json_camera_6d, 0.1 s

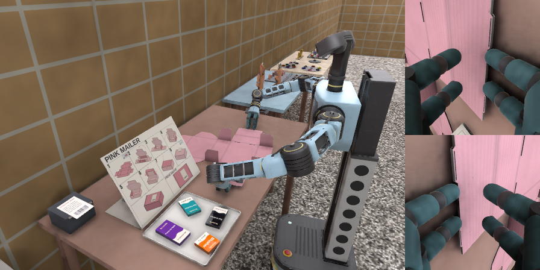R 294 -47 1743, -25 91 -33, -23 -39 -89, 21, tips 19 -19 131, 19 18 131, -19 18 131, -19 -19 131. L 106 200 1272, 27 24 93, -20 96 -19, 21, tips 18 19 131, 19 -18 131, -19 -18 131, -19 19 131. Base. Camera 789, -2 -89 -46
{"right": {"position": [0.294, -0.047, 1.743], "rotation": [0.941, 0.144, -0.306, -0.230, -0.390, -0.892], "gripper": 0.021, "thumb": [0.019, -0.019, 0.131], "index": [0.019, 0.018, 0.131], "middle": [-0.019, 0.018, 0.131], "ring": [-0.019, -0.019, 0.131]}, "left": {"position": [0.106, 0.200, 1.272], "rotation": [0.941, 0.139, -0.308, -0.204, 0.960, -0.192], "gripper": 0.021, "thumb": [0.018, 0.019, 0.131], "index": [0.019, -0.018, 0.131], "middle": [-0.019, -0.018, 0.131], "ring": [-0.019, 0.019, 0.131]}, "base": [0.000, 0.000, 0.000]}

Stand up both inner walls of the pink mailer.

{"right": {"position": [0.291, -0.058, 1.731], "rotation": [0.941, 0.144, -0.306, -0.241, -0.348, -0.906], "gripper": 0.020, "thumb": [0.019, -0.017, 0.131], "index": [0.019, 0.018, 0.131], "middle": [-0.019, 0.018, 0.131], "ring": [-0.019, -0.018, 0.131]}, "left": {"position": [0.107, 0.183, 1.270], "rotation": [0.941, 0.138, -0.308, -0.217, 0.946, -0.239], "gripper": 0.020, "thumb": [0.018, 0.018, 0.131], "index": [0.019, -0.018, 0.131], "middle": [-0.019, -0.018, 0.131], "ring": [-0.019, 0.018, 0.131]}, "base": [0.000, 0.000, 0.000]}
